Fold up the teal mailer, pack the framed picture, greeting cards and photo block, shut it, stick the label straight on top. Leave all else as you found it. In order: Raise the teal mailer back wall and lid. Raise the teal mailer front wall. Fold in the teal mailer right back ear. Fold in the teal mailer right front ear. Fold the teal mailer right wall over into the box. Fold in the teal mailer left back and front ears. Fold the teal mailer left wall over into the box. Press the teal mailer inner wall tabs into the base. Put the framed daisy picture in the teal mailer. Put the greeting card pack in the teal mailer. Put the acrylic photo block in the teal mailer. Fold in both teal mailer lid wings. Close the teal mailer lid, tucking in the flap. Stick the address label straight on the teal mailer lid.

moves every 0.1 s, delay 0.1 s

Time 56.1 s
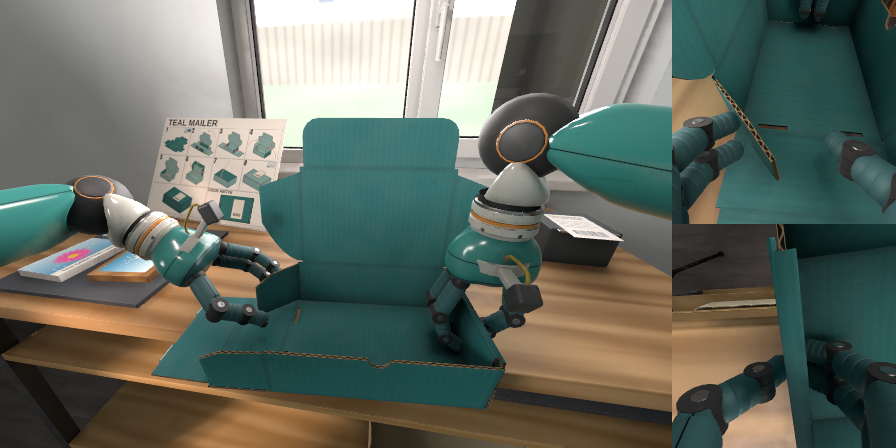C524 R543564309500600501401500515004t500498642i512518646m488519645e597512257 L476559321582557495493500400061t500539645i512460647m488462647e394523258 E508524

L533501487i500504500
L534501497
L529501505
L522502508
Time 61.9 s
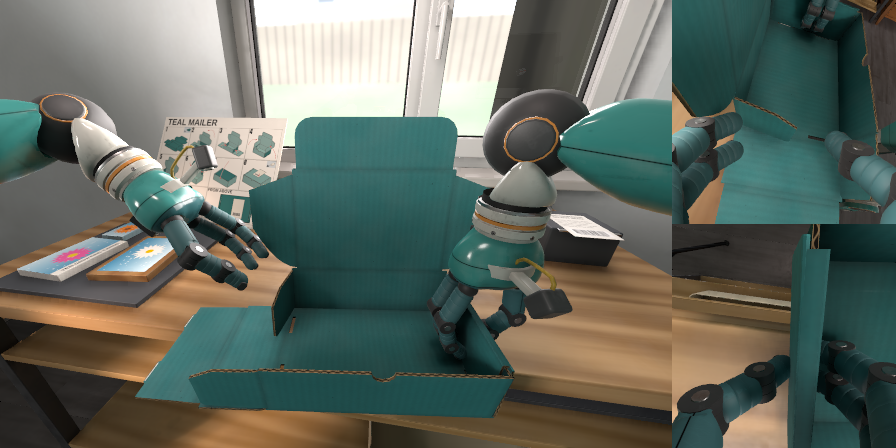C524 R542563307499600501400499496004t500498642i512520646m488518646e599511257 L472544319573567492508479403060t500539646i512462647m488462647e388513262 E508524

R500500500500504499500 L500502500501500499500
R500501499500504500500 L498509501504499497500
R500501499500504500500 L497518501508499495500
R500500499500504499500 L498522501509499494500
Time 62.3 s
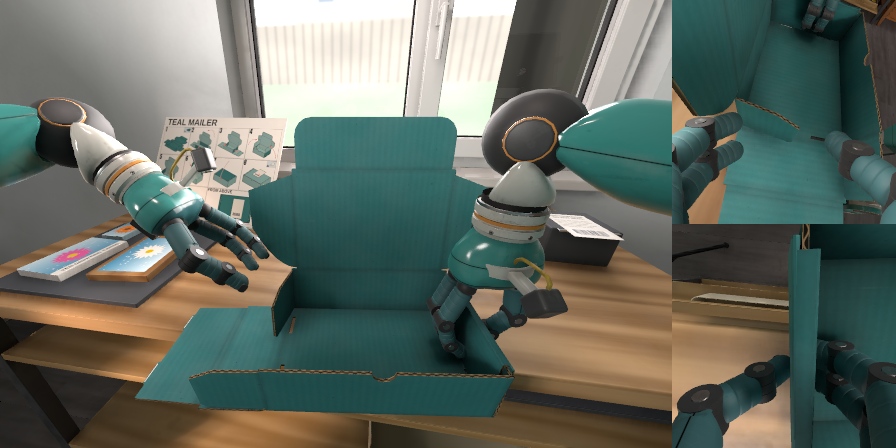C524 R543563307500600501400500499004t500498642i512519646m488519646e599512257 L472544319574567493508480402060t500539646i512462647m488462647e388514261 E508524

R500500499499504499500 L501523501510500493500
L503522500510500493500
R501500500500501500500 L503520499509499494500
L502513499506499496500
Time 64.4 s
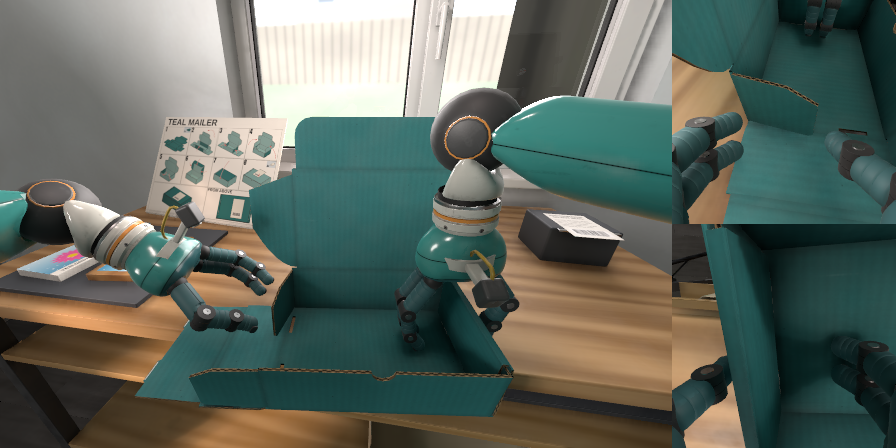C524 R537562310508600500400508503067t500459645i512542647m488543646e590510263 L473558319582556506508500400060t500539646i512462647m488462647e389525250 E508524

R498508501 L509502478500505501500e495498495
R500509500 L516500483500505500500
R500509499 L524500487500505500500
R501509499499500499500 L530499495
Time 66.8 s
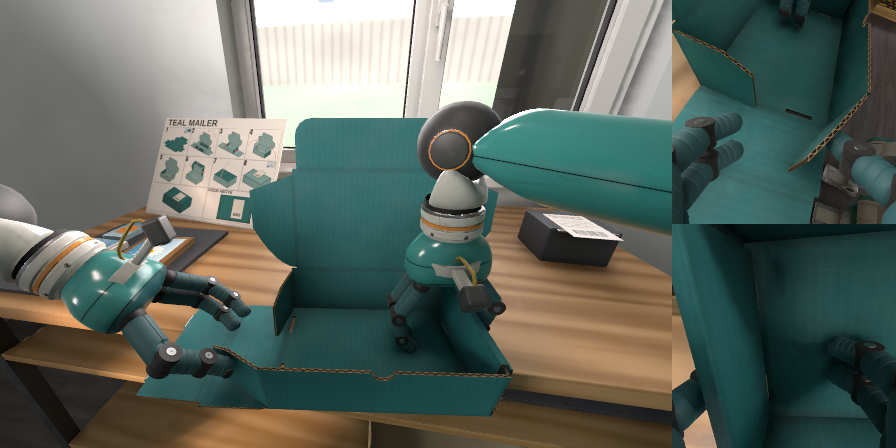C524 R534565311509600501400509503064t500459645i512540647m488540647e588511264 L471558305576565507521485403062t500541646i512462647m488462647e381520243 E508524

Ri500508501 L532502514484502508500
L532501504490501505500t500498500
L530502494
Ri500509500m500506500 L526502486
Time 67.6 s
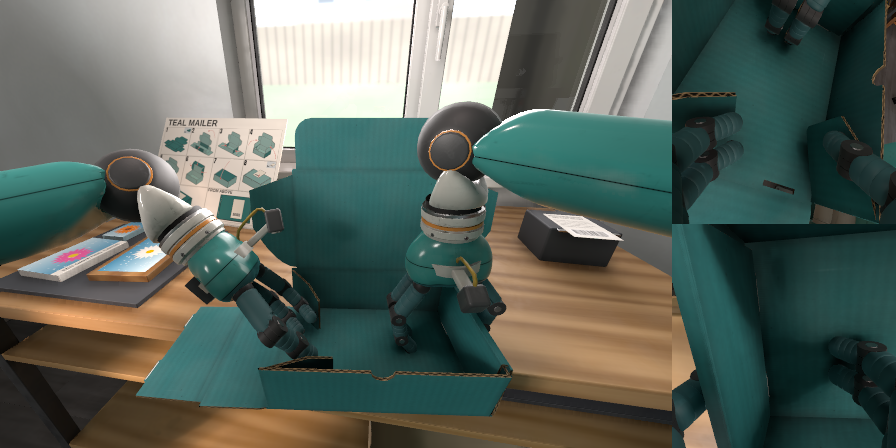C524 R534565311509600500400509503065t500459645i512540646m488541646e588511264 L492559306569572489522466409059t500538645i512462647m488462647e397522262 E508524

L500500501t500502500
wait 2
Ri500509501 L480497503514504496500t500495500i500505500m500505500
L461494504527509492500
Rm500504502 L451494503532510491500i500505500m500505500
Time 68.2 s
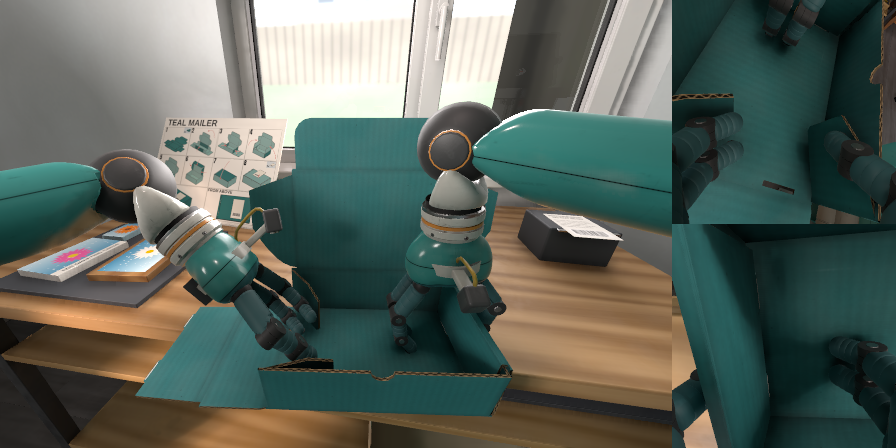C524 R534565311508600500400508503065t500459645i512541646m488541646e587511264 L489559306570571493519472406058t500538645i512463647m488463647e394522259 E508524

Ri500508502 L452493503533510490500t500499500i500501500m500501500
L451494502533510490500t500490498i500507499m500507499
L453495497533511491500t500498500i500503500m500503500
L460504479532512497500t500494499i500506499m500505499
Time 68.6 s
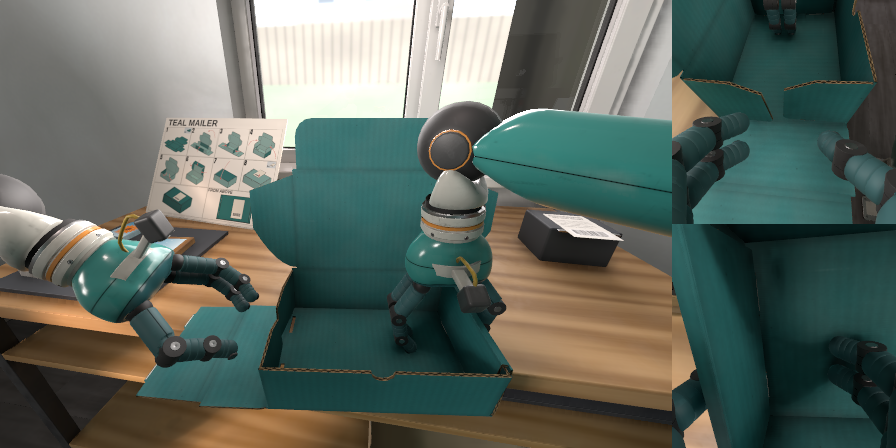C524 R534565311509600501400509503065t500459645i512541647m488540647e588511264 L471556307578562512505513401050t500534645i512467647m488467647e378519239 E508524

L469514459532513504500t500503501i500499500m500500501
L475523450532513507500m500499500
L478531452531513507500
L482542462531513507500
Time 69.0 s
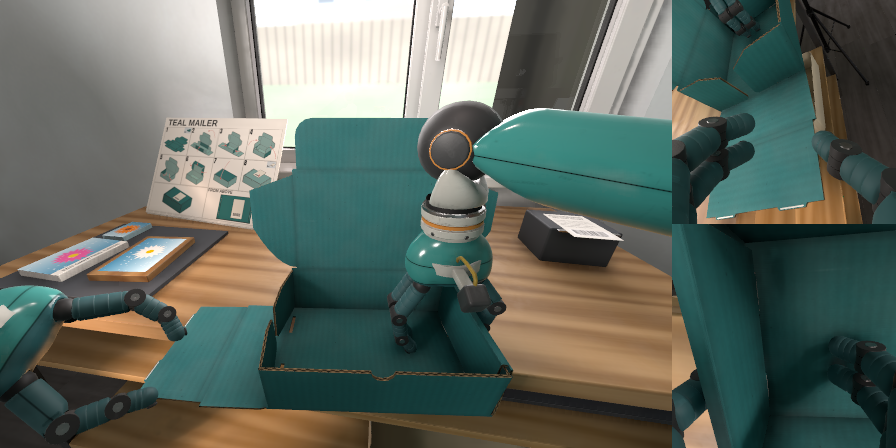C524 R534565311508600500400508503065t500459645i512540647m488540647e588511264 L455558296581553524487557419042t500529645i512471646m488470646e372519213 E508524

Ri500508500m500505500 L486552473531513507500
L491560488531514508500
L498559503529513508500
L507538525519508505500
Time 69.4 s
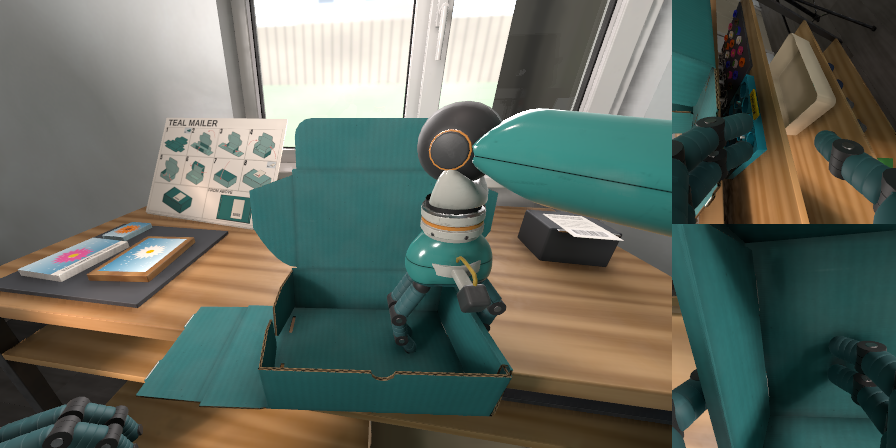C524 R534565311508600500400508503065t500459645i512541647m488540647e588511264 L447578281581549532467583455045t500531646i512470646m488469646e382528194 E508524

Ri500508501 L512514542
L513501543
L510496531
L506481517
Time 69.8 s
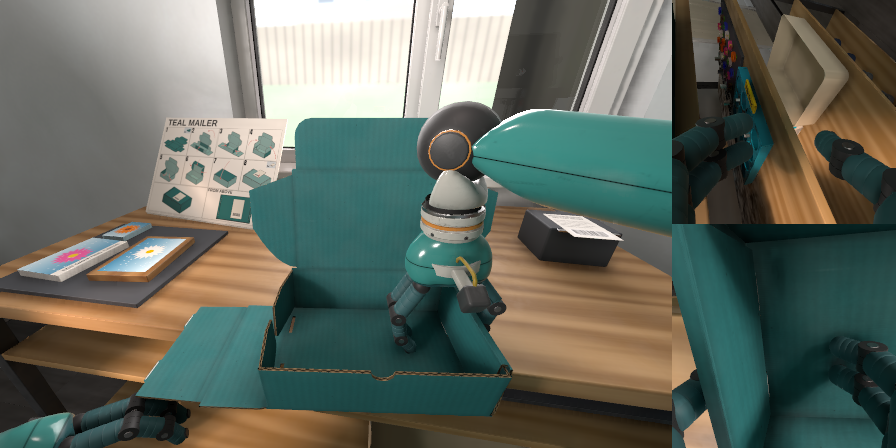C524 R534565311509600500400509503065t500459645i512541646m488541646e588511264 L451590294581546535459589478045t500531646i512469646m488469646e390538205 E508524

Rm500504501 L501464506500500501500
L499454502
L500452503501501501500e477479504
L504452506501504501500
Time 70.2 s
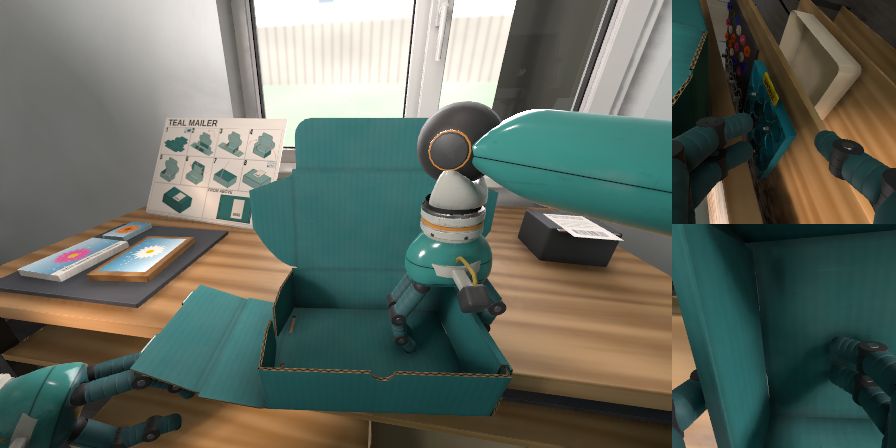C524 R534565311509600500400509503065t500459645i512541646m488541646e588511264 L452577299581547535458588478045t500531646i512470646m488469646e385534208 E508524

Ri500507501 L510453508500507502500
L520457510500511502500i500499501
L528461512500514502500
L532470514500516502500
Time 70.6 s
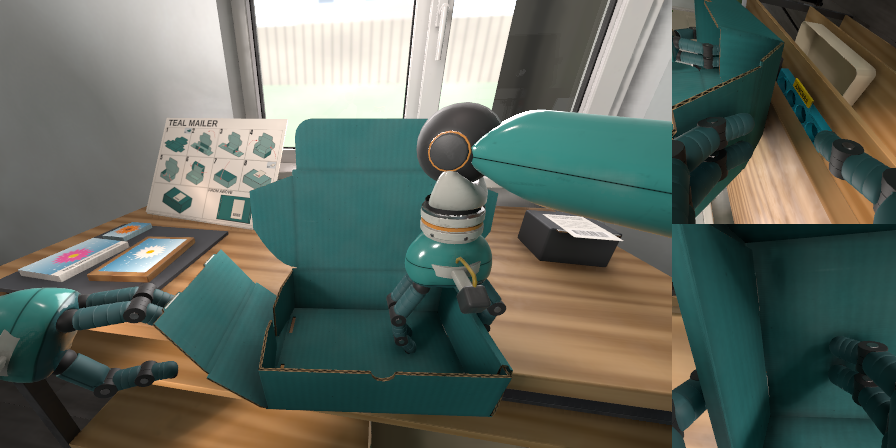C524 R534565311509600500400509503065t500459645i512541646m488541646e588511264 L457557302583549528454587484045t500531646i512471646m488469646e378526218 E508524

L533479516500518503500
L532488515500517504500i500498500
Ri500507502 L531494512500515505500
L530501509500510509500
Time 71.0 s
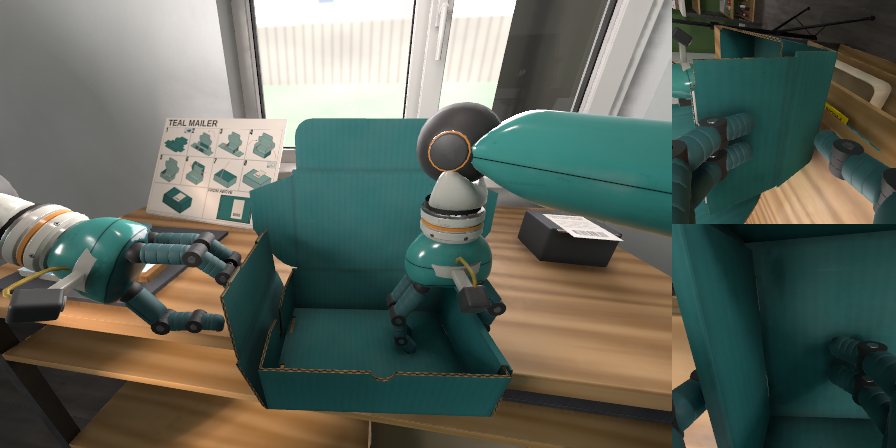C524 R534565311509600500400509503065t500459645i512541646m488541646e588511264 L471547307585553507447585496045t500531646i512471647m488469646e382524240 E508524

L530506507500506515500i500497500
Rm500504501 L527509505500503521500
L523509504501501526500
L519509503501500530500
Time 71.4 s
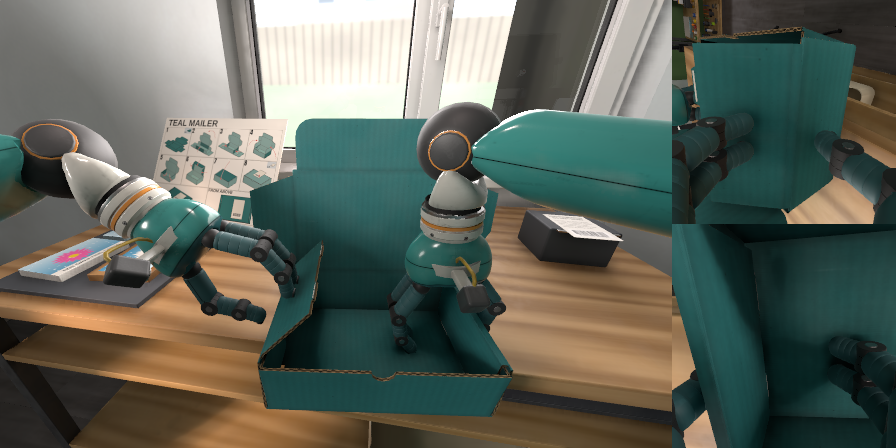C524 R534565311509600500400509503065t500459645i512540647m488540647e588511264 L483549310573569498431573502045t500531646i512470646m488470646e391520257 E508524

L514509501501500532500i500500501m500499501
L509510501502500532500i500501500
L505512501502500530500
L500512501501500525500m500500501
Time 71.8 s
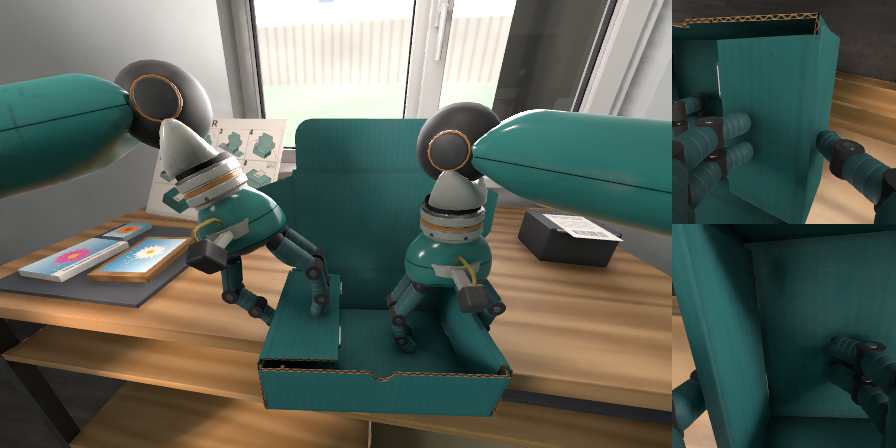C524 R534565311509600500400509503065t500459645i512540647m488540647e588511264 L488553310541591498409541503046t500532646i512468647m488470646e404512275 E508524

L495513501501500521500i500501500m500500501
L491513501501499516500
Ri500508501 L490513501500500511500
L493513501500500506500i500502500m500501500
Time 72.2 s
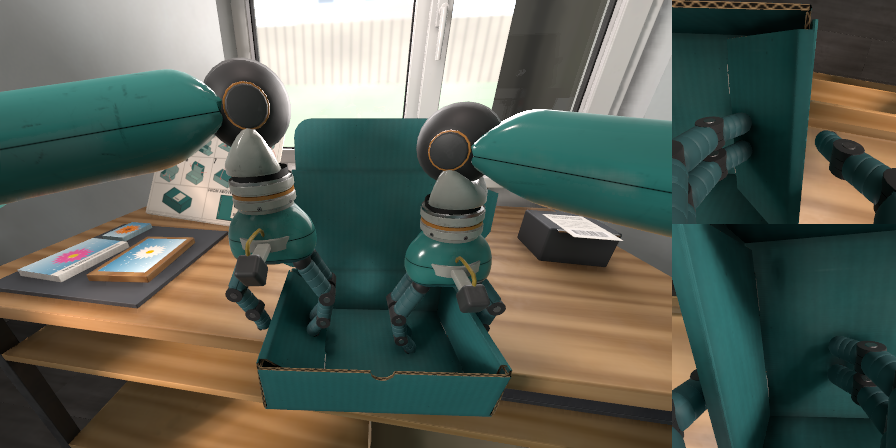C524 R534565311508600500400508503065t500459645i512541647m488540647e588511264 L486558311505600500400505503046t500532646i512468647m488468647e414508283 E508524

L497513501
L498509501m500502500
Li500502500
hold
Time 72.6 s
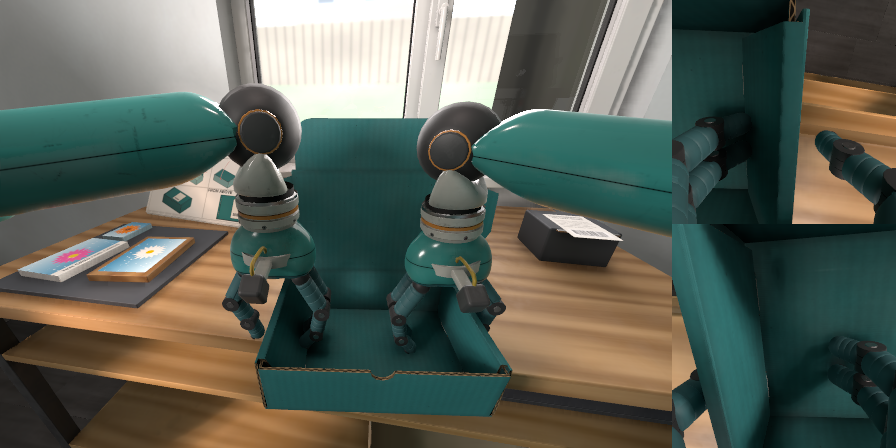C524 R534565311508600500400508503065t500459645i512541647m488540647e588511264 L484562311500600500400500503046t500532646i512469647m488469647e415509283 E508524

hold
Lt500487501i500499500m500498499
Lt500485500i500510500m500508499
Ri500507500 Lt500484499i500509502m500510501
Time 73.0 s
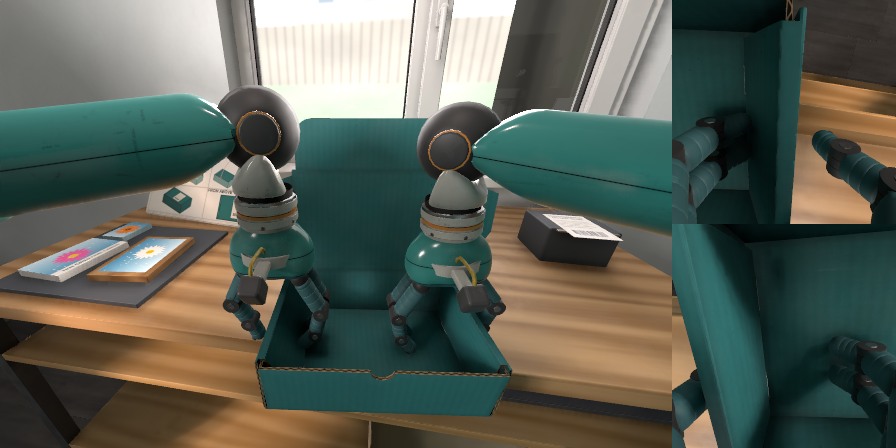C524 R534565311508600500400508503065t500459645i512541647m488540647e588511264 L484562311500600500400500503041t500526646i512469647m488468647e415509283 E508524

Lt500483497
Lt500485497i500505501
Lt500490498
Lt500487496
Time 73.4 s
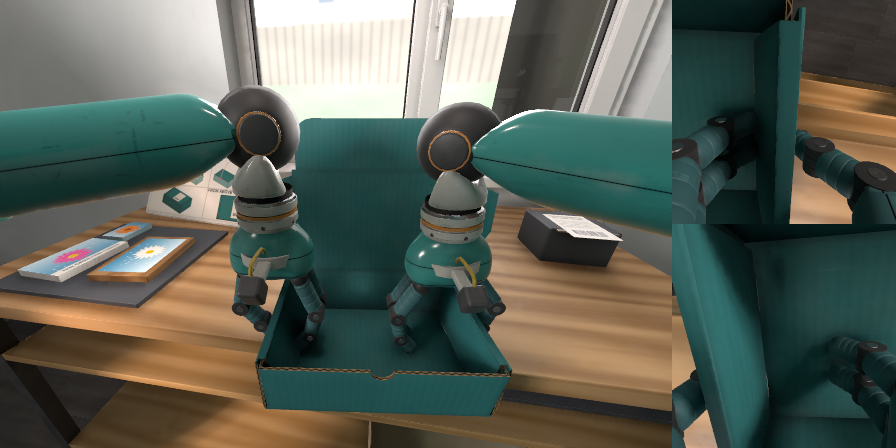C524 R534565311509600501400509503065t500459645i512541646m488541647e588511264 L484562311500600500400500503019t500510645i512474649m488474649e415509283 E508524

Lt500482492i500504499
Rm500505501
Lt500493496
Lt500491494
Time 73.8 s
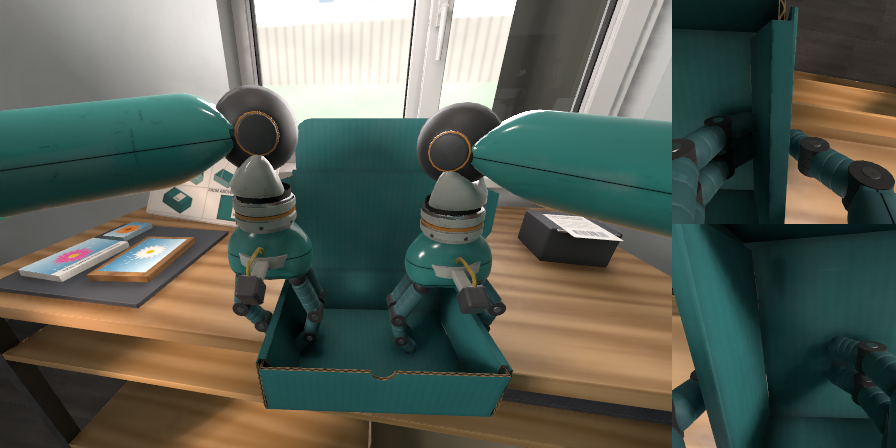C524 R534565311509600501400509503065t500459645i512541646m488540646e588511264 L484562311500600500400500503019t500508645i512472649m488473649e415509283 E508524

Lt500489493
Lt500497499i500509497m500509497
Ri500507501 L500500501t500488495i500517494m500517494
L499500501t500479489i500523491m500523491
L498499501t500475485i500524491m500524491
L499497501i500520493m500520493
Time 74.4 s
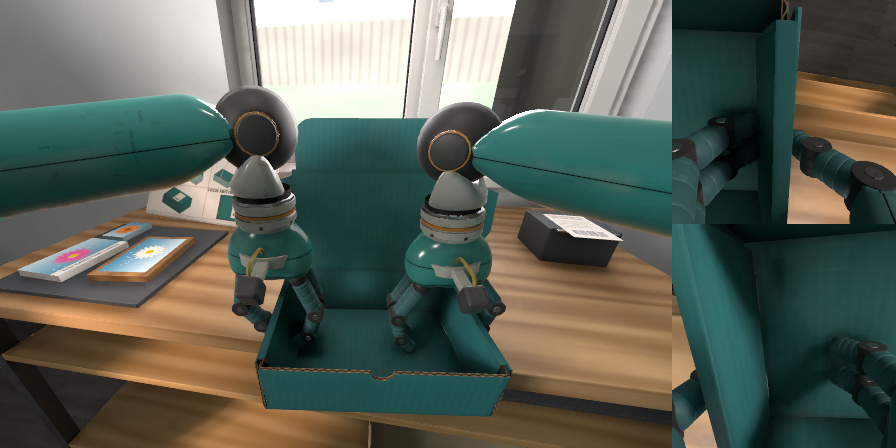C524 R534565311509600501400509503065t500459645i512541646m488541646e588511264 L484563311500600500400500503014t500508645i512477647m488477647e415509282 E508524

L502495501t500480488i500513496m500513496
L502496501
hold
hold
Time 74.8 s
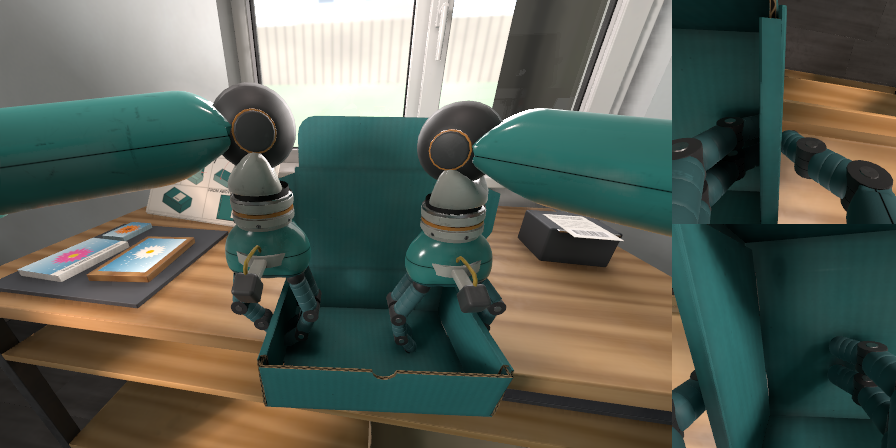C524 R534565311509600501400509503065t500459645i512541646m488540646e588511264 L483562311500600500400500503004t500504643i512483645m488483645e415509283 E508524

Ri500507502 L502501500
L502504500
L502507500
L502507501
Ri500507501 Lt500479487
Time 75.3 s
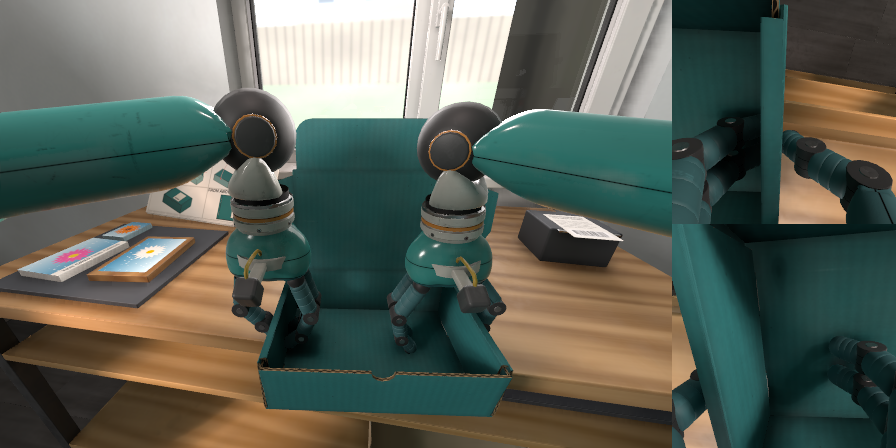C524 R534565311509600500400509503065t500459645i512541647m488541647e588511264 L483563311500600501400500503004t500504643i512483645m488484646e415510282 E508524

hold
Lt500480488
hold
hold
R501490499t500508500i500494500m500493500 L501503501
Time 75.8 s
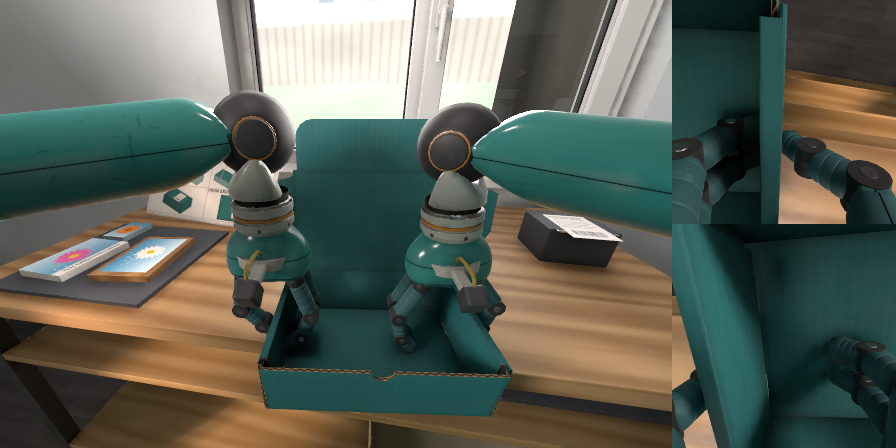C524 R534565311509600500400509503065t500459645i512540647m488540647e588511264 L483563311500600501400500503004t500504643i512483645m488484646e415510282 E508524

R501470499t500512500i500489500m500488500e506477512 L500501501
R500452502t500512500i500489499m500488499e510456518 L499500501t500479487
R500449501t500499500i500488500m500487500e511448517 L499501502
R499459500i500488500m500488500e507455512 L496501511500501501500
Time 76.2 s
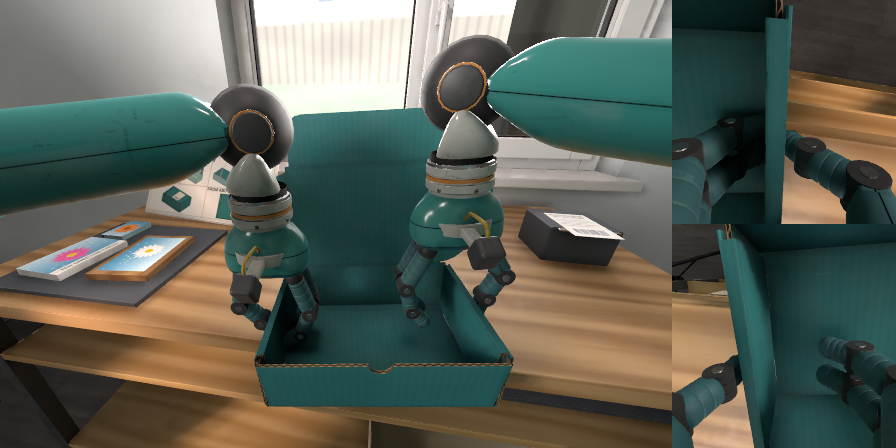C524 R535551310511599500401510503046t500468646i512532647m488531647e590502268 L483562311501600501400501503004t500504643i512483646m488483646e414509282 E508524

R499473501i500488500m500489500e503468508 L492502520499503501500
R498488509499502500500t500507499i500499499m500500499e496484506 L490501526499503500500
R496500518499503500500t500518497i500496498m500496498e489495506 L490502527500503500500
R494505522500503500500t500507500i500497500m500497500 L490501527500503501500
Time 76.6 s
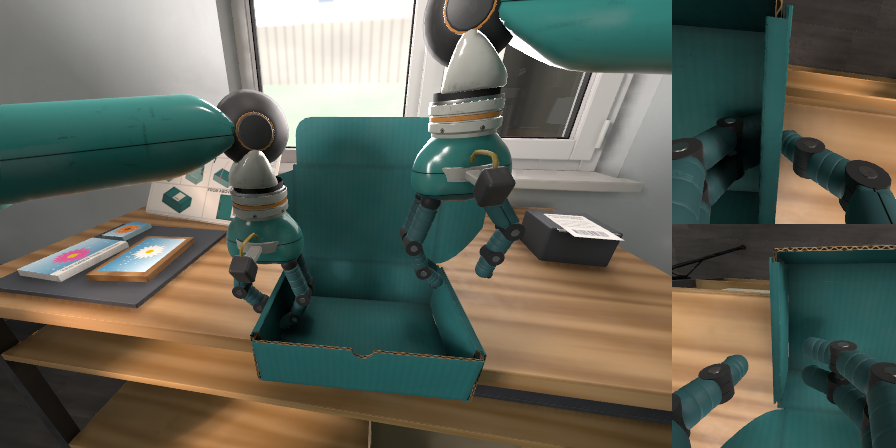C524 R534541313511599500401511505038t500467645i512522646m488522646e591488272 L480563320500600500400500507004t500503643i512483646m488482646e414507283 E508524

R494505523500504500500t500509501 L490501527500503501500
R495505522500504500500t500502501i500497501 L491501526500503500500
R495505522500504500500t500504500 L491501526501503500500
R494505522500504500500t500504499i500496499m500497499 L490501526501502500500
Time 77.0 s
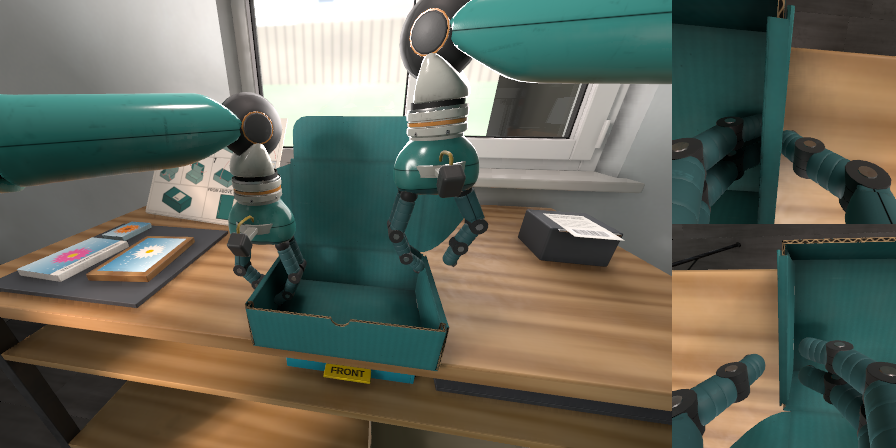C524 R531543322511599499401511510024t500478645i512519647m488518647e584487275 L475563331500600500401500512004t500503643i512483646m488482646e416504286 E508524

R494504521501503500500t500512496i500491497m500491497 L491501525500502500500
R497503513501502500500t500502500i500498500m500499500 L494501515
Rt500499501i500503501m500503501 L498501505500501501500
L500501500
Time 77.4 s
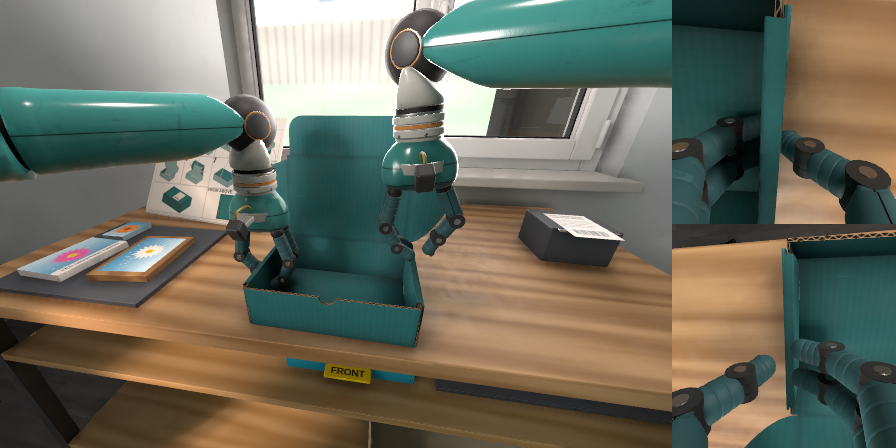C524 R530544329511599499402511514011t500485643i512513645m488513645e577486277 L472563339500600500401500514004t500503643i512483646m488482646e419502287 E508524

R500501499
hold
hold
Lt500479486i500513496m500515495
L500502500
R500501500
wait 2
